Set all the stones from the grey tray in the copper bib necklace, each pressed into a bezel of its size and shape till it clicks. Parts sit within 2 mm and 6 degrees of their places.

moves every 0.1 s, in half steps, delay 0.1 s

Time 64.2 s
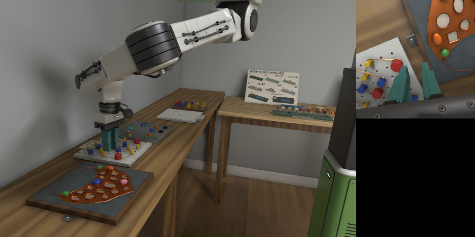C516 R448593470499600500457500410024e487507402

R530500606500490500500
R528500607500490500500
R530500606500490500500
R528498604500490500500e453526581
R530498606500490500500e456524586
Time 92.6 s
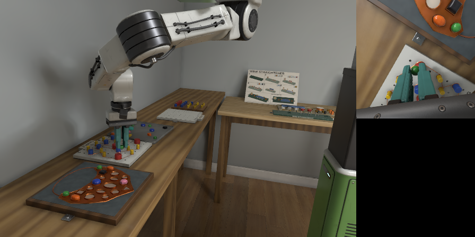C516 R455594471500600500410500457014e485500402

R479504399500526500500e569508454
R480510402500524500500e564514463
R483518410500522500500e553514472
R487520424499520502500e534502482
R491518444499514502500
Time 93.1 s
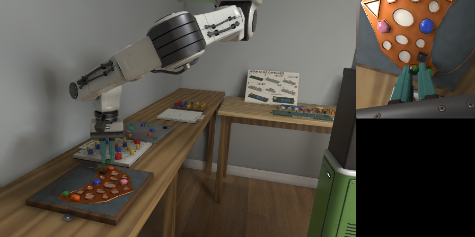C516 R450596445500600500403500478014e502502391

R493514465500510500500
hold
hold
hold
hold
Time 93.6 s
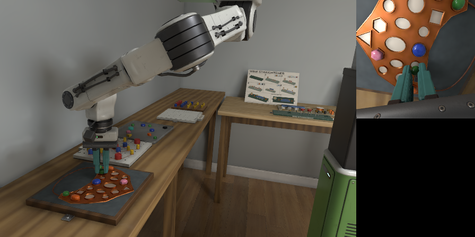C516 R449599437500600500401500485014e505503389

R500510500
R502520501
R502522501
R500516500
R500508500
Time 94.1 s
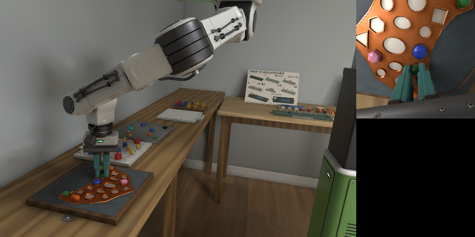C516 R449603437500600500401500485014e505505390

hold
hold
R500500500500500500510
R500500500500500500506
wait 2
R502498501
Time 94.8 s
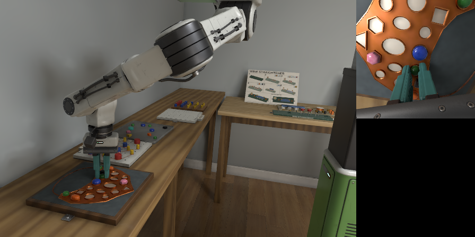C516 R449603437500600500401500485021e505506390

R502490501
R504482501
R514486502
R524494503
R519506503
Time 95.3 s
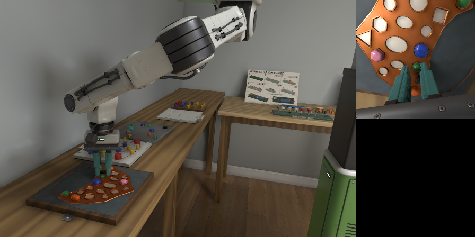C516 R450601437500600500401500485020e506504389

R507512501
R502516501
R503520500
hold
hold
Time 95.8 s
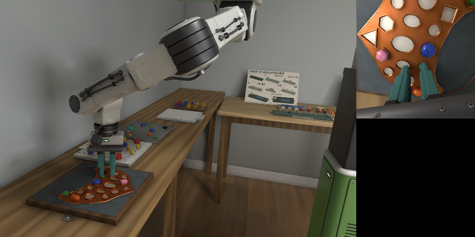C516 R452602438499600500401499485020e507505389

R502502501500500497505
R503486505
R509472529501496498500e487482502
R515464559500492500500
R520468584500488500500
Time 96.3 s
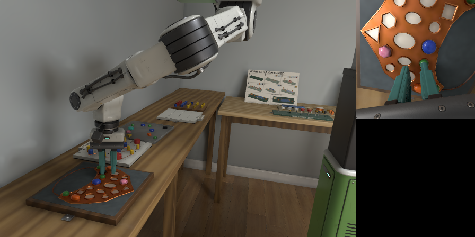C516 R453599440500600500401500484025e506503389

R525474596500486500500
R527484603500486500500
R527492606501486498500
R527498606501486498500e441532549
R527498606500486500500e437532557
